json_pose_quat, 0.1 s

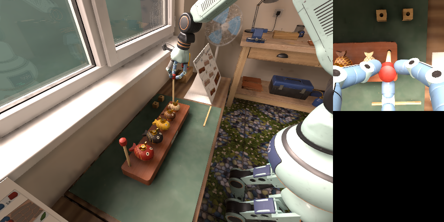R 552 -183 239, 26 0 -97, -53 -84 -14, 20, tips 0 -19 146, 15 8 146, -16 9 146. Base. Camera 297 513 592, 31 -72 -63, -92 -39 -1
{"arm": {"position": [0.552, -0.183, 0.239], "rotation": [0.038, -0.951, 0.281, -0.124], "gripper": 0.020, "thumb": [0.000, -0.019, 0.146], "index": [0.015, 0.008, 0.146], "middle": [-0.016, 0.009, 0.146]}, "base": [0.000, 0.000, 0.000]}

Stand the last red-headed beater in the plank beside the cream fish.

{"arm": {"position": [0.552, -0.183, 0.236], "gripper": 0.005, "thumb": [0.000, -0.009, 0.141], "index": [0.003, 0.000, 0.140], "middle": [-0.003, 0.002, 0.140]}}
